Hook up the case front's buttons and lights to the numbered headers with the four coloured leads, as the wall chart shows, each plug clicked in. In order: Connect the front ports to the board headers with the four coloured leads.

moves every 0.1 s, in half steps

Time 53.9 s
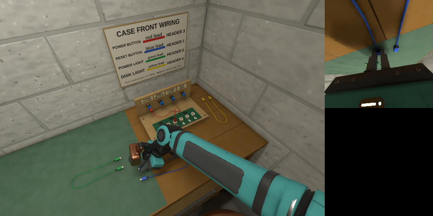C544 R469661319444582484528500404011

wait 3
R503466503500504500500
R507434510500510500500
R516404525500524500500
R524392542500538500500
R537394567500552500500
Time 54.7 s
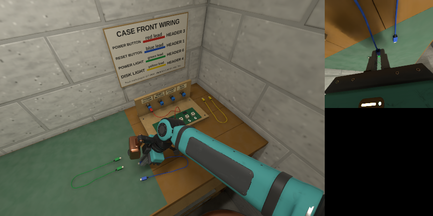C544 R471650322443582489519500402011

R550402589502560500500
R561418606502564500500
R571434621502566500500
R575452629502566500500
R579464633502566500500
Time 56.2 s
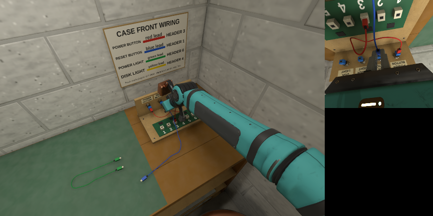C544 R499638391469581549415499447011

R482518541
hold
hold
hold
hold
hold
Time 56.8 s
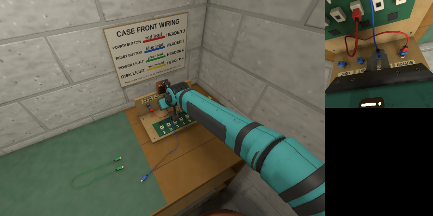C544 R496641396473581552411500454011

R498500504
R495500509
R494500512
R494500512
R494498511
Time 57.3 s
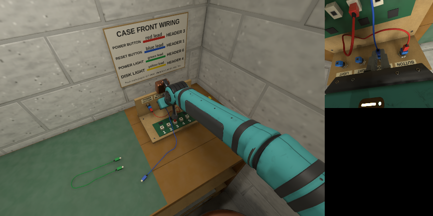C544 R495641398473581552411500454011

R496498512
R494498515
R492498516
R493498514
hold
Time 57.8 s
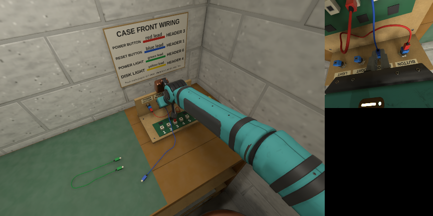C544 R495641399474582551411500454011

hold
hold
R499498502
R501498498
R502500496
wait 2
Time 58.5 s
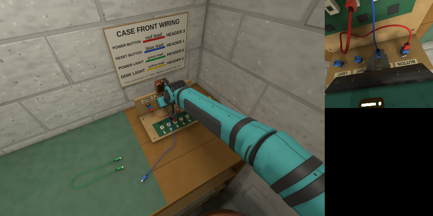C544 R495641399473581552411500454011

hold
R501498498500500500517
hold
hold
hold
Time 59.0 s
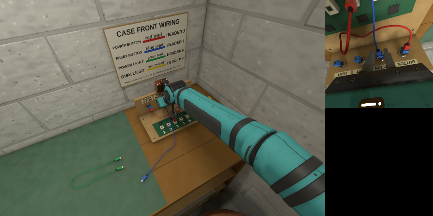C544 R495641399473581552411500454028

R506486483
R512464459500502500500
R518448426500504500500
R522440396500508500500
R521448378498510499500
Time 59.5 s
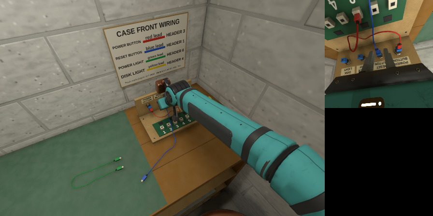C544 R497635389474581553410500456028

R521456368498512499500
R520466361498514499500
R517472356498514499500
R518476355500514500500
R517480355500514500500
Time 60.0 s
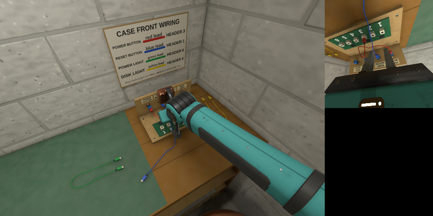C544 R500629363479581555407500464028

R518484357500514500500
R517486357498514499500
R516488357498512499500
R515488358498512499500
R515490364498512499500
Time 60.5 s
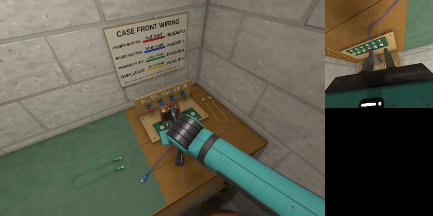C544 R503626337484581556404500473028

R512492374498512499500
R510494403
R506496437
hold
hold
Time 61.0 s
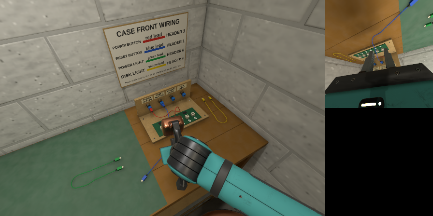C544 R505626322487582556403500477028

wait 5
R499500498
hold
hold
hold
R489508493489508504500
R476518488474518506500
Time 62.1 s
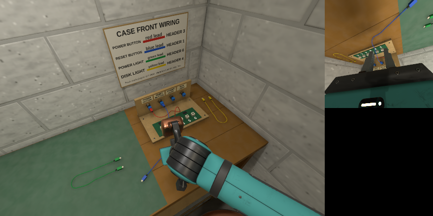C544 R504626322487582555403500477028

R461530483457528510500
R450540477444536513500
R438548471433542515500
R429554468423548517500
R424556464419552518500
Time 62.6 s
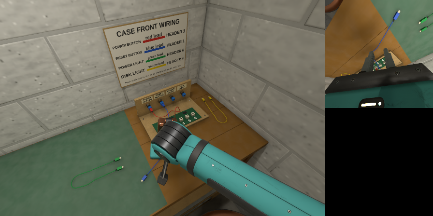C544 R495634318489596527401488502028

R421556463414554518500
R422556464413554519500
R422556464414554518500
R429552468420552518500
R436548473425548517500
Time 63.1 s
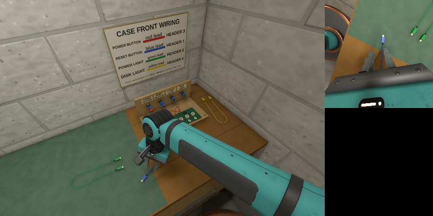C544 R480645311479596480410489542028

R450542477436540515500
R461536483448532513500
R475524487465522508500
hold
R495504496
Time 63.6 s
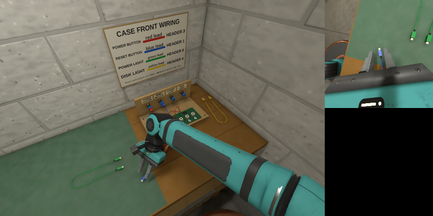C544 R473651308465583456421500562028

R499500498497502502500
hold
R502498499
R502498499500500500500
R503502497
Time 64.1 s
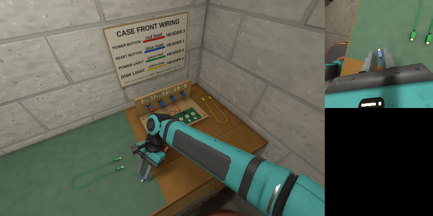C544 R473652308464582455422500562028

R504520499
R504540499
R504550499
R504548499
R504532499
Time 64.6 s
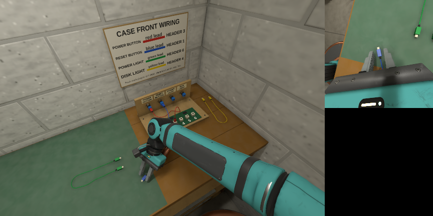C544 R473659308465582455422500562028

hold
R502506499
R502500499500500500472
hold
hold
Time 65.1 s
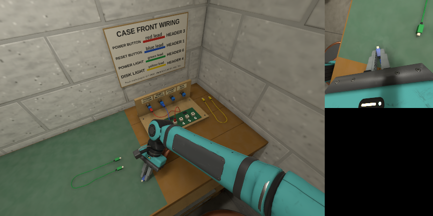C544 R473661308465582455422500562011

R502498499
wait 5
R504496499
hold
hold
R502498499
hold
hold
R504472505504498499500
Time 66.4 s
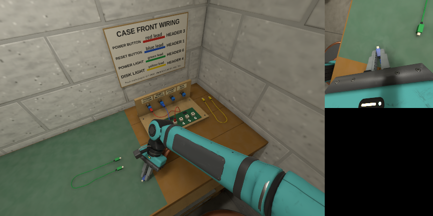C544 R473661308465582455422500562011

R507446512510496500500
R514432524522488498500
R520434535534482498500
R527442552549472495500
R533446570562468494500
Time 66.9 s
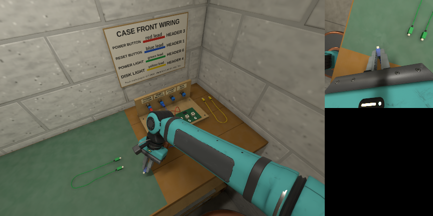C544 R476650314470590467416491553011

R541450590574462491500
R547454605582458493500
R551460615586454491500
R551464622588454492500
R551466624590454490500
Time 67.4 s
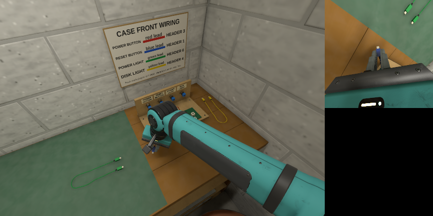C544 R485643334478597509405476519011

R550470626591454492500
R549472626592454491500
R545478625590452492500
R538486621588454492500
R528498612583456491500
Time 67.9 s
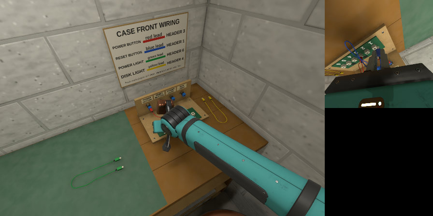C544 R493639358473580553404482478011

R513516590577462492500
R499532566568466494500
R490542541552474497500
R489542522538480498500
R493530510522488499500
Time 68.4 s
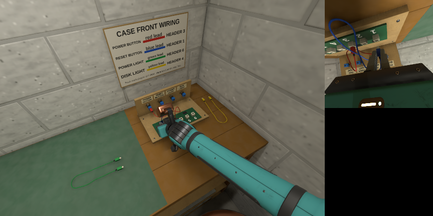C544 R493645369463558573410499456011

R496518503
hold
hold
hold
hold
R502502496
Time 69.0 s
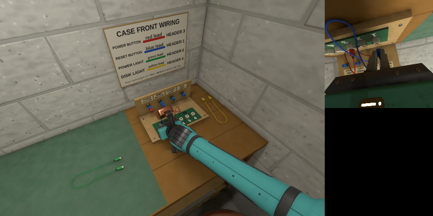C544 R492647370462555574411500455011

R504508497
R504512497
R503514499
R501514498
R501514498
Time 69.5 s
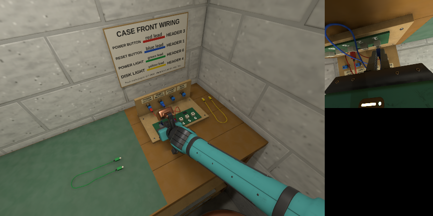C544 R493649369462555574411500455011

R501516498
R501518498
R501518498
R501514498498500499500
R501510498
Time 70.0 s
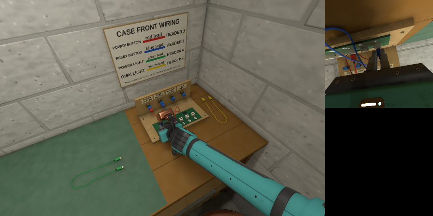C544 R493651369462554575411500454011

hold
hold
R501502498
R501496498
R501494498
hold
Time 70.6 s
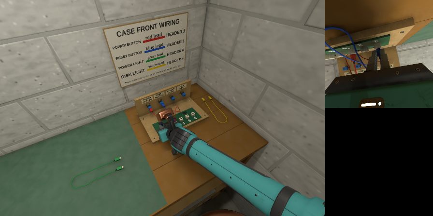C544 R493651369462555574411500454011

hold
hold
hold
R501494498500500500517
hold
hold
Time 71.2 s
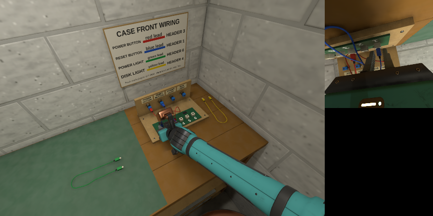C544 R492650369462556574411500454028

hold
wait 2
R512466481
R525432465498502499500
R537396454496502498500
R548376455493504496500
